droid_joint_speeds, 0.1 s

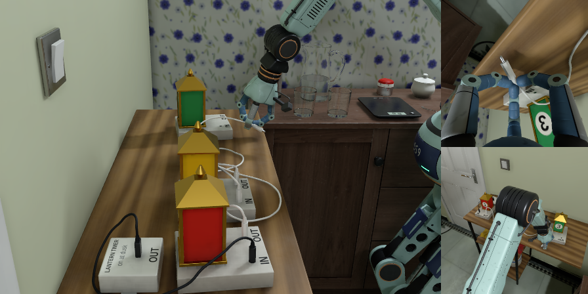R joints 2 33 105 -25 18 6, 552 -53 34, 30 -14 -94, 93 26 26, 4, tips 0 -12 132, 12 5 132, -4 1 132. Torso joints 287. Base. Camera 656 1149 493, -2 -92 -40, -100 2 1

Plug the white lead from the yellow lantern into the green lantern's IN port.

[-0.21, -0.08, -0.06, -1.09, 0.41, 1.39, 1.00, 0.000, 0.000, 0.000, 0.000, 0.000, 0.000, 0.000, 0.000, 0.000, 0.000, 0.000, 0.000, 0.00]
